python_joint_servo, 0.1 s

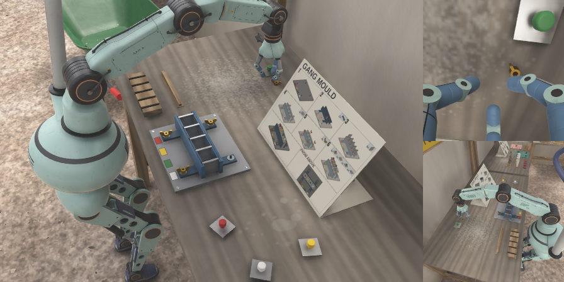R joints -3 53 47 -4 71 26, 661 22 66, 2 -6 -100, 93 -36 4, 38, tips 0 -27 147, 23 13 146, -23 13 147. Torso joints 256. Base. Camera -88 -1179 1076, 27 66 -70, 92 -38 0
arm.servo_j([-0.054, 0.927, 0.815, -0.070, 1.231, 0.451])
arm.gripper.move(0.038)
arm.move_thumb(0.000, -0.027, 0.147)
arm.move_index(0.023, 0.013, 0.146)
arm.move_middle(-0.023, 0.013, 0.147)
torso.move(0.256)
base.move(0.000, 0.000, 0.000)

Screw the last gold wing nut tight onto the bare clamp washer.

arm.servo_j([-0.071, 1.068, 0.543, -0.075, 1.351, 0.465])
arm.move_index(0.024, 0.014, 0.146)
arm.move_middle(-0.023, 0.014, 0.147)
